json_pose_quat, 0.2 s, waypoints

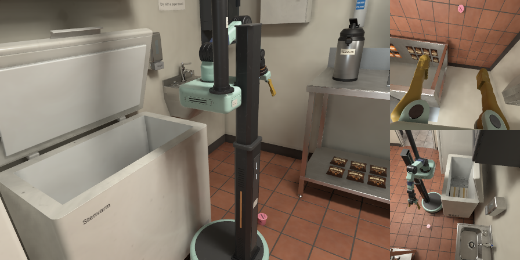R 0 -413 950, -5 -34 -94, 99 -15 0, 100. Camera -527 929 1356, 55 -73 -40, -81 -58 -6
{"arm": {"position": [0.000, -0.413, 0.950], "rotation": [0.113, 0.745, 0.644, -0.131], "gripper": 0.100}}

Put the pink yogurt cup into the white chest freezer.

{"arm": {"position": [0.000, -0.413, 0.930]}}
